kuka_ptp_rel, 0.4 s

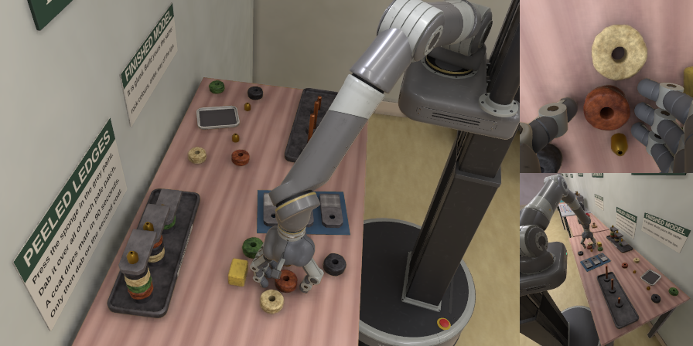R joints -71 63 -9 79 0 45 52, 321 580 28, 0 0 -100, 99 -10 0, 68, tips 0 -47 176, 30 44 178, 0 45 178, -30 44 178. Torso joints 912. Base. Camera 183 1253 1027, 22 -69 -69, -95 -32 2

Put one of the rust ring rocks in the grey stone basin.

GRIP(38.8)
SET_thumb({thumb_x 0.0, thumb_y 16.3, thumb_z 0.1})
SET_index({index_x 0.0, index_y -16.1, index_z 0.4})
SET_middle({middle_x 0.0, middle_y -16.3, middle_z 0.2})
SET_ring({ring_x 0.0, ring_y -16.2, ring_z -0.7})
